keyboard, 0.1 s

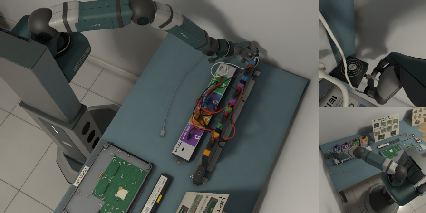R 319 1345 872, 72 48 -51, 57 1 82, 1, tips 19 35 107, 19 57 108, 7 45 65. Base. Camera 1431, -7 89 45, 100 7 0

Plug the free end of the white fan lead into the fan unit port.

> d1 r1 s1 x1
